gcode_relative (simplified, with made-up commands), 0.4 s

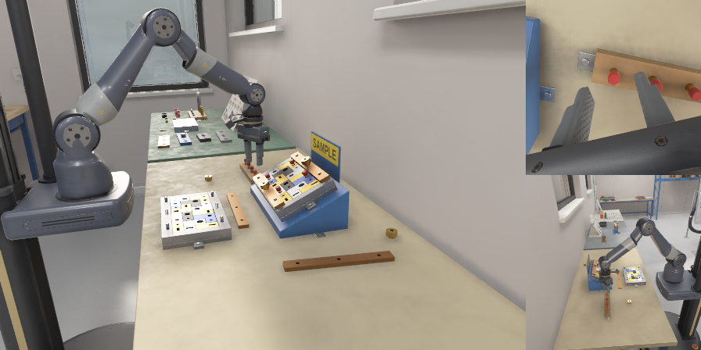R 575 109 78, -1 0 -100, -49 87 0, 43. Base. Camera 296 -1137 457, 23 92 -32, 97 -25 -3

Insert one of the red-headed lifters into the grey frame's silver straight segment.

G91 G1 X1.3 Y0.8 Z-5.6 A0.0 B-0.3 C0.9 S43.2
